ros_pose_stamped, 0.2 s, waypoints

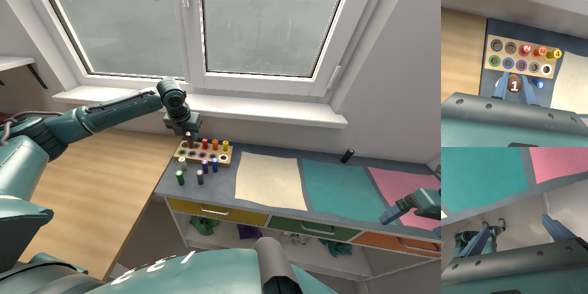R 400 -413 878, 0 0 -100, 0 -100 0, 110. L 531 252 931, 33 1 -95, 3 -100 0, 25. Base. Head 15 42. Camera 110 22 1300, 72 19 -67, 26 -97 0
right_pose: {position: {x: 0.3995, y: -0.4132, z: 0.8783}, orientation: {x: 1.000, y: 0.000, z: 0.000, w: 0.000}}
right_gripper: {position: 0.1100}
left_pose: {position: {x: 0.5313, y: 0.2525, z: 0.9311}, orientation: {x: -0.986, y: -0.015, z: -0.165, w: 0.001}}
left_gripper: {position: 0.0247}
base: {forward: 0.0000, left: 0.0000, turn_left: 0.000}
head: {pan: 0.262, tilt: 0.732}

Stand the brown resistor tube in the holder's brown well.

right_pose: {position: {x: 0.3994, y: -0.4131, z: 0.8779}, orientation: {x: 1.000, y: 0.000, z: 0.000, w: 0.000}}
left_pose: {position: {x: 0.5756, y: 0.2651, z: 0.9294}, orientation: {x: -0.986, y: -0.004, z: -0.167, w: 0.000}}
left_gripper: {position: 0.0203}
